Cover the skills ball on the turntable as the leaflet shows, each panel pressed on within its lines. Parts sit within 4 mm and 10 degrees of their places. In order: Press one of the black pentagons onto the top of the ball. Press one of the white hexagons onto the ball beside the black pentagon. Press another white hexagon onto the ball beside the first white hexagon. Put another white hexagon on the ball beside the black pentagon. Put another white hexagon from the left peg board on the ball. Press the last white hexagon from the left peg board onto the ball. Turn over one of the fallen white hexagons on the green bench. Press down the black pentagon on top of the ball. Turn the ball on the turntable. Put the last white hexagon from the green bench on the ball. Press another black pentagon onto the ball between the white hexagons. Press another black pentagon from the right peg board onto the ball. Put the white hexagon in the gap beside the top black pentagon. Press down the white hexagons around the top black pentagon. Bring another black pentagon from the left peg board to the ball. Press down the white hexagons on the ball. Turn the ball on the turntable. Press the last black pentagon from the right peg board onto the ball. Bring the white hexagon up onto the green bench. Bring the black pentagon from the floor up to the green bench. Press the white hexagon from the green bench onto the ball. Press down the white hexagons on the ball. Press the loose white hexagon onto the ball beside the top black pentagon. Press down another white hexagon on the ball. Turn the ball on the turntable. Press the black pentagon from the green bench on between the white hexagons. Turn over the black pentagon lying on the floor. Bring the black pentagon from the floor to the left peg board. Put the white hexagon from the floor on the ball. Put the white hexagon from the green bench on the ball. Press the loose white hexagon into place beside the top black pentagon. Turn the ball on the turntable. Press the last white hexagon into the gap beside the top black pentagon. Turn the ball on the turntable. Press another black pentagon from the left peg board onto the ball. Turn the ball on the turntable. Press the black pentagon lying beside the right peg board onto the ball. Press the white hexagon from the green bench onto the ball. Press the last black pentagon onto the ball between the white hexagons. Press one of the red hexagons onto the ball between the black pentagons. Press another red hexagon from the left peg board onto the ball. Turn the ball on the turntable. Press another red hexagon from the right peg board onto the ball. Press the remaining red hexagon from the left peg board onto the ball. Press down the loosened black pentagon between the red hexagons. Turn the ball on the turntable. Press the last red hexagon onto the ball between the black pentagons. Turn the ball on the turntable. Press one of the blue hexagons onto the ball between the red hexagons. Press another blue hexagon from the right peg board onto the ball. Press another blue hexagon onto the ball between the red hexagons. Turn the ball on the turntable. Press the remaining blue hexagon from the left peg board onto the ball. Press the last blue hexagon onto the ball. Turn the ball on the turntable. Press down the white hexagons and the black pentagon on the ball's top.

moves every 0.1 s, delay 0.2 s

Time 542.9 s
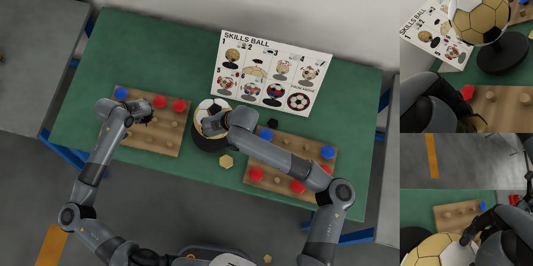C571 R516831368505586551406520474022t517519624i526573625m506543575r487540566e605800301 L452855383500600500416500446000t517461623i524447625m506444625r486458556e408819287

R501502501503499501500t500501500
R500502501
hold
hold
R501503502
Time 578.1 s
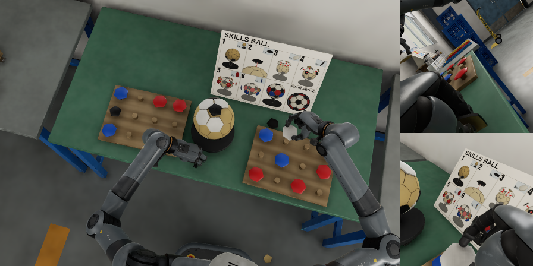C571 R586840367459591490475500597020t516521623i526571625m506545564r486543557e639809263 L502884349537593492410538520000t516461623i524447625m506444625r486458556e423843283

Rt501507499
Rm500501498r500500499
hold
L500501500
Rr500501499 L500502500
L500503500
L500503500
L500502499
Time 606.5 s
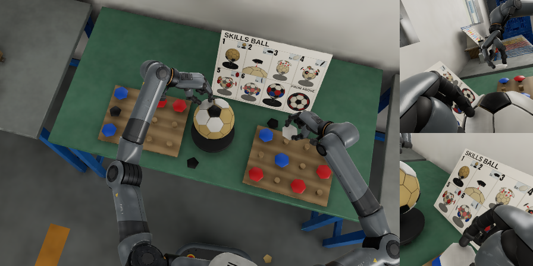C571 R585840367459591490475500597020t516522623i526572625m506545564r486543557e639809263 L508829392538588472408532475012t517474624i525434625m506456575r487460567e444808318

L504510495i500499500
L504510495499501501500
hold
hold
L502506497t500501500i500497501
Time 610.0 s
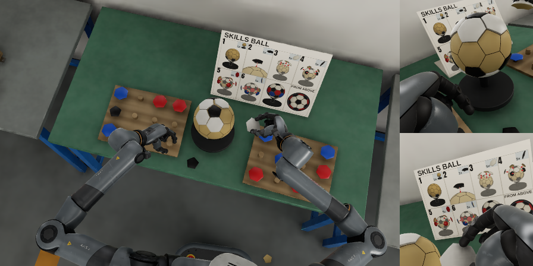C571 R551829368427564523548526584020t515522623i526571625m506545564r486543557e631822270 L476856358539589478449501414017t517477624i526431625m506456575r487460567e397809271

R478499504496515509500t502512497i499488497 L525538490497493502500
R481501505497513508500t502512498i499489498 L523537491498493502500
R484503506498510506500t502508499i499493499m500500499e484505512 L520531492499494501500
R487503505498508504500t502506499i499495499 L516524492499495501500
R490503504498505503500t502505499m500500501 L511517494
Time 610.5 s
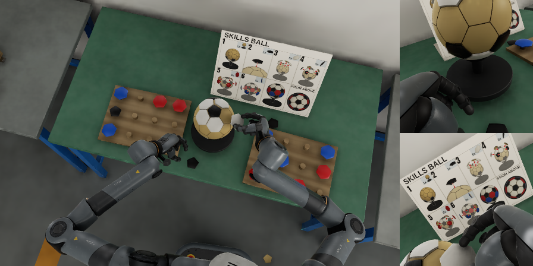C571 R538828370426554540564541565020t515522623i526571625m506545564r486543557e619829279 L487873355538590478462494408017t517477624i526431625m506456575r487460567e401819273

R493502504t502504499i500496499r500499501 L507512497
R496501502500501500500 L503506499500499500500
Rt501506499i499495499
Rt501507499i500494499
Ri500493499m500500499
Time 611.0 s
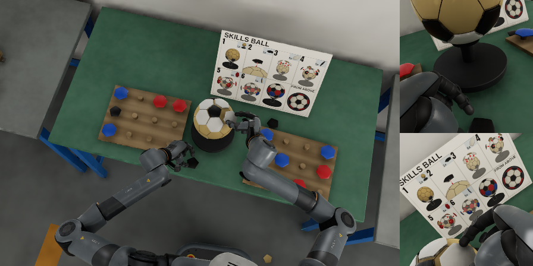C571 R533829373427552545567545558021t516521623i526572625m506545564r486542557e614830283 L492882352539590479467492406017t517477624i526431625m506456575r487460567e404827273

R500501500r500500499 L501500499
R498502504499499501500 L504503498501500501500
R496503507497498501500 L507505497
R495503508497498501500 L508506498502500501500
R495503507498498500500 L507506498
R496503504499499500500 L504506498
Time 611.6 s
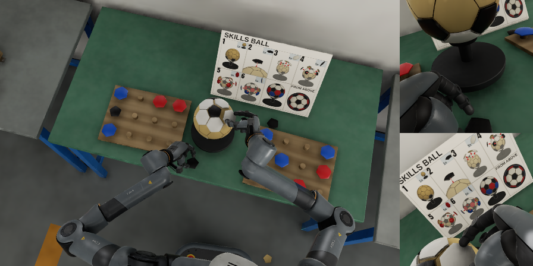C571 R532830374426552543566547558020t516522623i526572625m506545564r486542557e613830284 L494883351538590480467493406017t517477624i526431625m506456575r487460567e405829272

R497503501t501506499i500495498 L501505499
R497503500 L500503500
Rt501505499i500495499m500500501r500500501 L500501500500500501500
R500501500t501506499i499493499
R500502500t501507499m500499500
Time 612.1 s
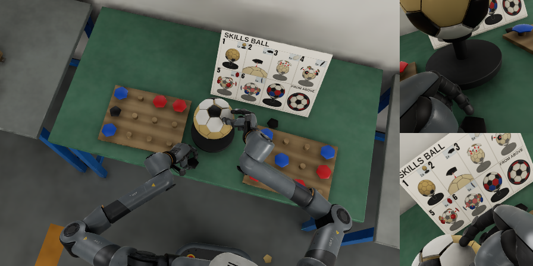C571 R529832376425553540565548558020t516522623i526572624m506545564r486542557e611830286 L496886351537591481468494406017t517477624i526431625m506456575r487460567e406831272

Rm500500499r500501499
R499501500t501508499i499493499
Rt501510498i499491498
Rt501512498i499489498
Rt502515497i499486496
Rt502517497i499484496 L500501500
Rt502517496
Rt502516496i499485496 L499502500
Rt502514497i499486497 L499502500
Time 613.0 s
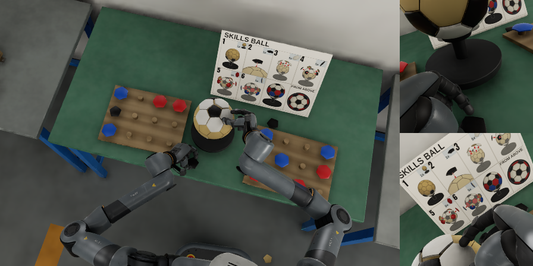C571 R529832376425552541565548558020t516521623i526571625m506545563r486543556e611830286 L496886351536591481468494406017t517477624i526431625m506456575r487460567e406831272

Rt502513497i499488497 L500502500
L500502501
Rt501511498i499489497 L500502501
Ri499490498 L500502500
L500502500
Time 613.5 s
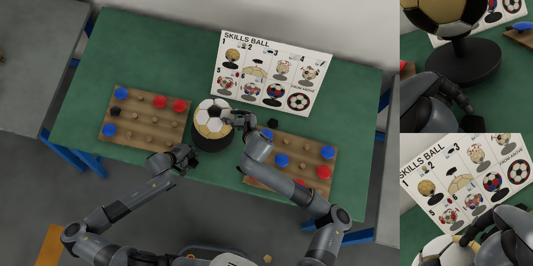C571 R529832376425552541565548558020t516522623i526571625m506545563r486543556e611830286 L496887351536591481468494406017t517477624i526431625m506456575r487460567e407832272

L500502500
L500502500
L500502500
R500500500t501509498i499491498 L500500500
hold
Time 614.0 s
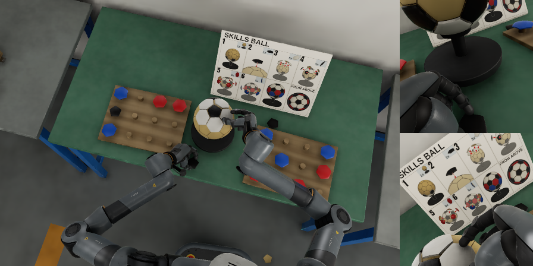C571 R529832376425552541565548558020t516522623i526571625m506545563r486543556e611830286 L496888351537591481468494406017t517477624i526431625m506456575r487460567e407832272

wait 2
Lt499500499
hold
Rt502507499i500493498
Rt502504500i500496499r500499501 L499502500
Rm500500501 L499503500t500498500i500504500
Rt501506499i499495499 Lt500497501
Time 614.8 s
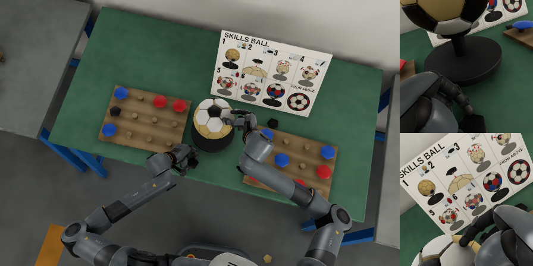C571 R529832376425552541565548558020t516522623i526571625m506545563r486543556e611830286 L496888351536591481468493406017t516477623i526431625m506456575r487460567e407832272

Ri500494499
Lt500496500
Lt500495499i499507498m500500499
Lt501487497i499514496m500500497r500500497
Lt501481495i498520494
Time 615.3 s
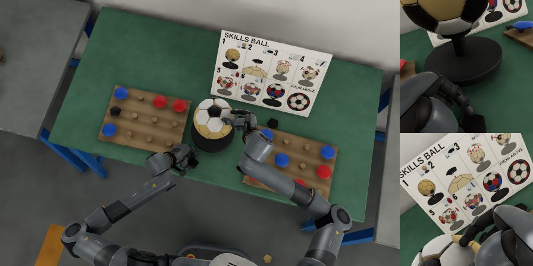C571 R529832376425552541565548558020t516522623i526571625m506545564r487542557e611830286 L496888351537591481468494406015t517476624i525432625m506456575r487460567e407832272

Li498519494m500500497r500500497
Lm500500497r500500497
Lt501485496i499516494m500500497r500500497
L500503499500500500500t501488497i499514495m500500497r500500497
Lt501491498i499512497m500500497r500500497
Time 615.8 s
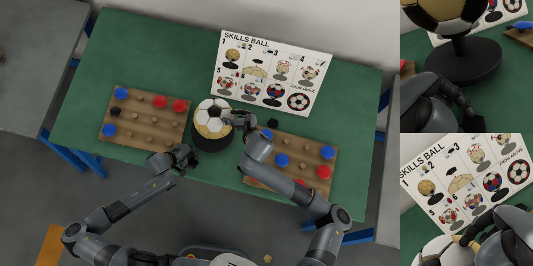C571 R529832376425552541565548558020t516522623i526571625m506545564r487542557e611830286 L496888351537591481468494406011t517473623i525434625m506456570r487459563e407832272

Lt500492498i499510497m500500497
Lt500493499i499509498m500500497r500499497
Lt500495499i499508498m500500497
R500501501 Lt500496499i499507498m500499498
Lt500497499i499506498m500499500r500499500
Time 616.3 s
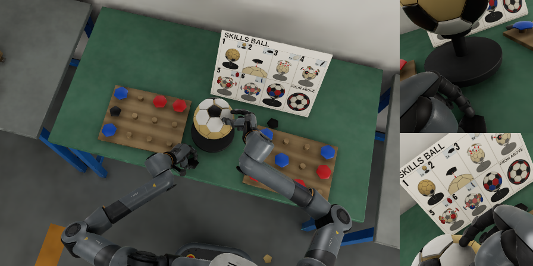C571 R529832376425552541565548558020t516522623i526571625m506545564r487542557e611830286 L496888351537591481468494406012t517474623i525434625m506456566r487459558e407832272

Li500505499m500500502r500500501
Lr500500502
Lt500493499i499509497
Lt501491499i499511497m500500499r500499500
L499501499i499510497m500499498r500499498
L499499499t500492498
Rt501507499 L500498500t500493498i499509497m500500498
Rt501509498i499492498m500500499 L500497500t501496499i500506498m500500499
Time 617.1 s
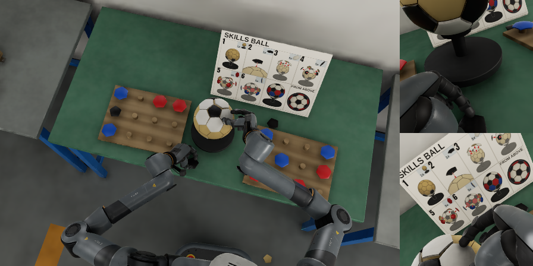C571 R530832376425552541565548559021t516521623i526571625m506545564r487542557e611830286 L496888351537591481468494406012t517474623i525435625m506456565r487458558e407832272

Rt501511498i499491498r500501499 L500497501t501497500i499505499m500500501r500500501
Rt502512498i499489498 Lm500500502r500501502
Rt502515497i499487497 Lt501494499i499506498r500501501
Rt502516496i499486496 L500500500t501495499
R499501500500500499500t502516497 Lt501497499i500503499r500500501
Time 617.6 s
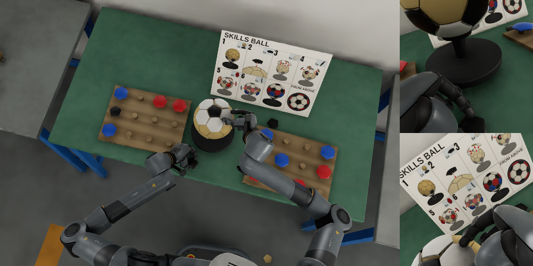C571 R530832376425552541565548558021t516521623i526571625m506545563r486543557e611830286 L496887351537591481468494406013t516475624i525436625m506455565r487458558e407832272

R499500501499499497500t502511498i499491498m500499503r500499503 Li500502499m500501502r500500502
R499500502497498494500t501504499i500497499m500500506r500497506 Li500503499
R498499502495498491500t501499500i500502500m500499510r500499507 Lt501496499i500504499
R498499503494497489500t501497500i500504500m500499508r500499506 Lt501493498i499507498
R499498504492495489500i501505500m500500505r500499505 Lt501491498i499509498m500499498r500500498
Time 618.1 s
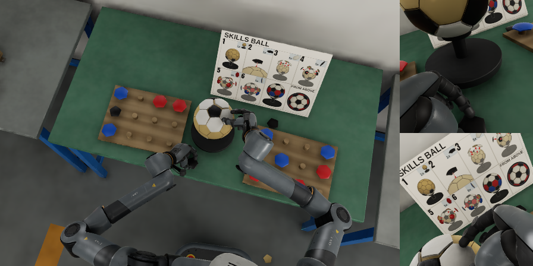C571 R530832376427557538567546558020t516521623i526571625m506544566r487542559e610828287 L496886351537591481468494406012t516475623i525436625m506456567r487458560e407832272

R499499504491494490500t501496500i501505500m500500502 Lt501493499i499507498m500500497
R499500504491494491500t501496500 Lt501494499i499506498m500500498r500499498
R499500504491494493500t501495500i500503500m500500501 Lm500500499
R500501504492494496500t501495500 Lt502495499i500504499
R500502504494494499500t500494500i500503500 Lm500500501r500501500
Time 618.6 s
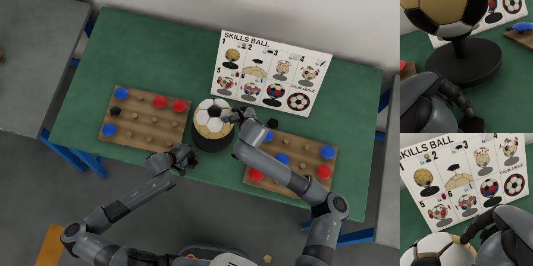C571 R530832378437574523570542558027t517517623i526576625m506544574r487540566e606819295 L496887351537591481468494406012t516475623i525436625m506456565r487458558e407832272

R500503504497496502500t500494501 Li500505499r500501501
R501503503498497503500t500494501i500503501
R501503503498497503500t501493500i500504500
R500504503498497504500
R500504503498497504500t501495500i501504500
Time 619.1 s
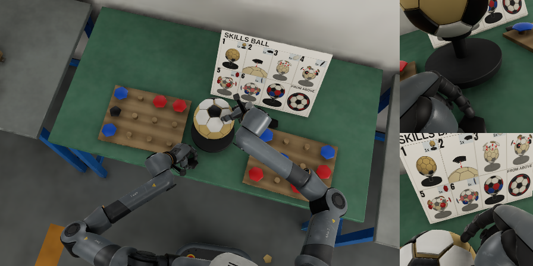C571 R530833379436576509564547560036t517510624i527580625m506544575r487540566e604817297 L496887351537591481468494406012t516475623i525436625m506456566r487458559e407832272

R501503503498497503500 Li500504499m500500501
R501502502499499502500 Lr500500501
Rt500501500 Lt501496500
R500500500500500500500
Rt500503500
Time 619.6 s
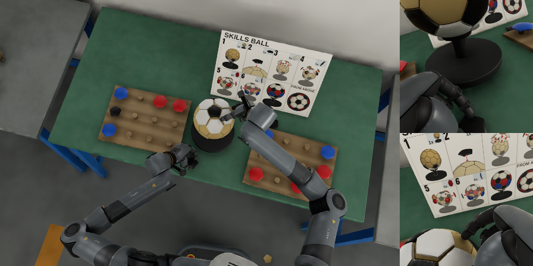C571 R531834380431572503558553562045t517503624i527585625m506544575r487540566e604818297 L496887351537591481468494406012t516475623i525435625m506456567r487458559e407832272

Rt500504500 Lm500500501
Rt500504500 Lt501497499i500503499r500500501
Rt500505500
Rt500505500 Lm500500501
Rt500505500
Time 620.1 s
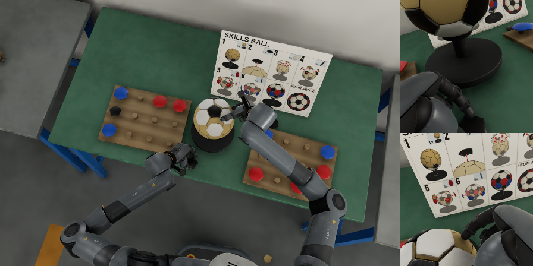C571 R530834380431572503558553562044t517504623i527585625m506544575r487540566e604818297 L496887351537591481468494406012t517475624i525436625m506456568r487458560e407832272

Rt500505501
Rt500506501 Lt501496499i500504499
Li500505499m500500499
Rt500506500 Lt501495499r500500499
hold
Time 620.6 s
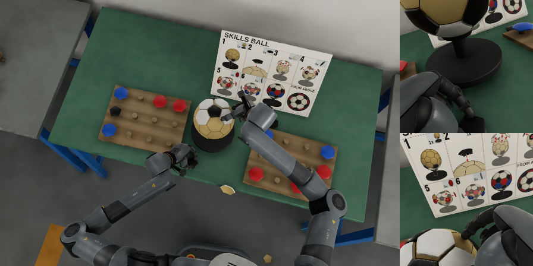C571 R530834380431572503558553562043t517506624i527585625m506544575r487540566e604818297 L496887351537591481468494406012t517475623i525435625m506456568r487458561e407832272

Rt500506500 Lm500500499
hold
Rt500507500
Rt501507499
Lt501496500i500504499
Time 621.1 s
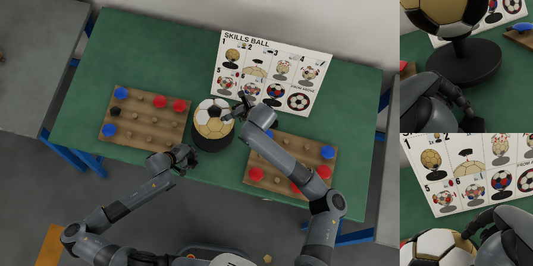C571 R530834380430572503558554562042t517506624i527585625m506544575r487540566e604818297 L496887351537591481468494406012t517475623i525436625m506456567r487458560e407832272

Lm500500501
hold
Li500503499r500500501
Lt500497499
Lm500500501
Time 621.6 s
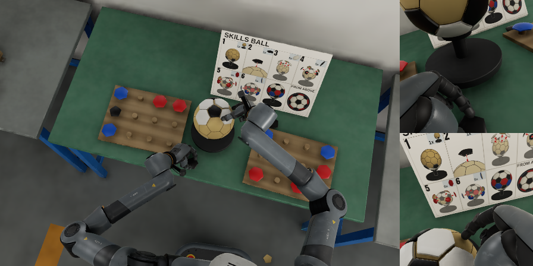C571 R530834380430572503558554562040t517508623i527585625m506544575r487540566e604818297 L496886351537591481468494406012t517475624i525436625m506456568r487458560e407832272

Rt500505501
hold
hold
R500503501
R499503501
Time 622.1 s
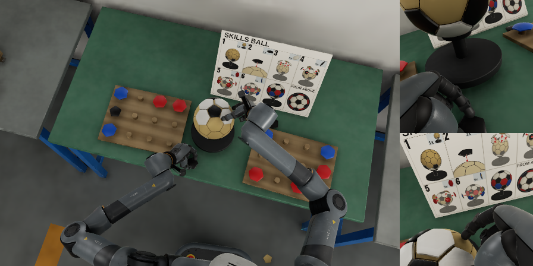C571 R531834380430572503558554562040t517508624i527585625m506544575r487540566e604818297 L496886351537591481468494406012t516475623i525436625m506456569r487458561e407832272

R499503501
Lt501496499i500504499m500500499
hold
Rt501505500
Lr500500499
R499504501 Lt501495499
R498505501 Li500505499m500500499
R498505502
R498505502
hold
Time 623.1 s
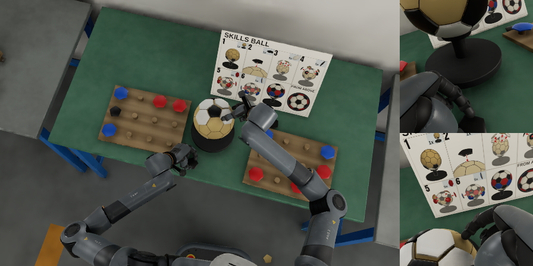C571 R531834380430572503557554562041t517507624i527585625m506544575r487540566e604818297 L496886351537591481468494406012t516475623i525436625m506456567r487458560e407832272

R497506501t501506500
Rt501507500 Lt501496500i500504499
Lm500500501
Lt501497500i500503499r500500501
Rt501508500
Lm500500501
hold
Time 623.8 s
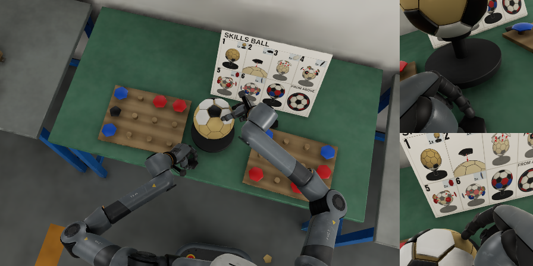C571 R531834380430571502557554562041t517507623i527585625m506544575r487540566e604818297 L496886351537591481468494406012t516475624i525436625m506456568r487458560e407832272

R498506502
Rt500508500
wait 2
R499503501t501509500
R500500500
R501498499t501509500
R502497499t501509500e504495500
R505495499
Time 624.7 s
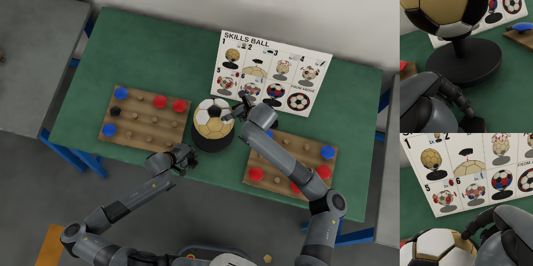C571 R530834380430572502557554562039t517509623i527585625m506544575r487540566e604818297 L496887351537591481468494406012t517475624i525436625m506456568r487458561e407832272

R506493500t500504500
R504495500t500496501
Rt499492501
Rt499492500
hold
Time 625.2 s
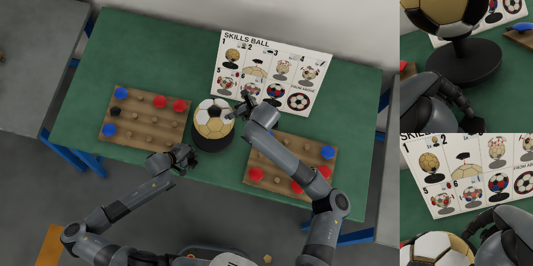C571 R533832380431572503558553562034t517514624i527585625m506544575r487540566e606816296 L496887351537591481468494406012t517475624i525436625m506456568r487458561e407832272

hold
R500499502498499500500
R501498505496497501500
R501496511493495502500
R501496515491493503500
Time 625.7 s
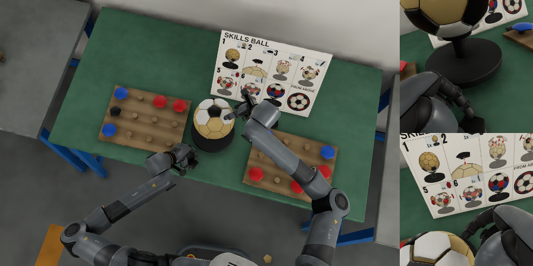C571 R533831380431572500557555561041t517508623i527585625m506544575r487540566e605816297 L496887351537591481468494406012t517475624i525436625m506456568r487458561e407832272

R499495518489492503500
R497496518489492503500
R495498514491493503500
R495501508493494503500
R495502504495496502500
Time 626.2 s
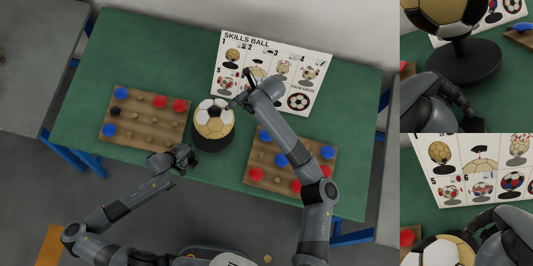C571 R532829388428566478545569557041t517508623i527585625m506544575r487540566e595807304 L496887351537591481468494406012t517475624i525436625m506456568r487458561e407832272

R496503501497498501500
R497502500
R499501499499500500500
hold
hold
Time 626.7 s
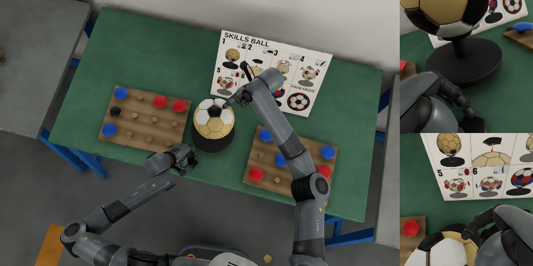C571 R530830390428562469540574554041t517508623i527585625m506544575r487540566e587802307 L496887351537591481468494406012t517475624i525436625m506456568r487458561e407832272

R498503500
R495506500
R495506499
R497503497
R498500497
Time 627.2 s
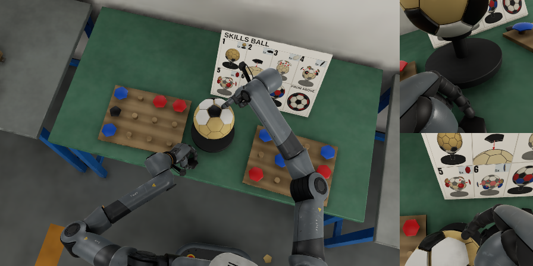C571 R528832389428562469540574554041t517508623i527585625m506544575r487540566e586803307 L496887351537591481468494406012t517475624i525436625m506456568r487458561e407832272

R499497499
R499497500
R498498500
R498498500
R499498499
